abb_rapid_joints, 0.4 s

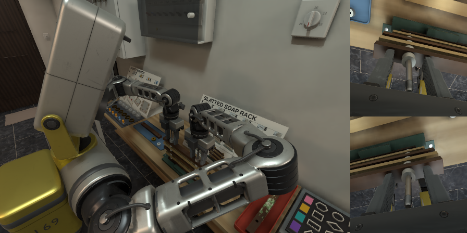R joints 112 30 -107 106 -73 79 -109, 407 -90 925, 0 0 -100, 1 -100 0, 44. L joints 98 28 -91 105 -82 91 -102, 405 70 924, 0 -1 -100, 2 -100 1, 44. Torso joints 331. Base. Camera 22 -416 1425, 55 66 -52, 76 -65 -1
T_ROB_R: MoveAbsJ [112.3,30.1,-107.2,106.4,-73.0,79.5,-109.0], vmax, fine, tool0;
T_ROB_R: g_MoveTo 43.9;
T_ROB_L: MoveAbsJ [98.4,28.4,-90.8,104.7,-81.7,90.9,-102.2], vmax, fine, tool0;
T_ROB_L: g_MoveTo 43.9;
Set_torso [330.8];
Set_base [0.0,0.0,0.0];

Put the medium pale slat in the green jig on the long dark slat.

T_ROB_R: MoveAbsJ [117.0,30.3,-102.5,103.3,-67.2,86.4,-111.0], vmax, fine, tool0;
T_ROB_L: MoveAbsJ [103.2,27.6,-87.0,102.0,-76.3,96.1,-100.6], vmax, fine, tool0;
Set_base [0.1,0.0,0.0];
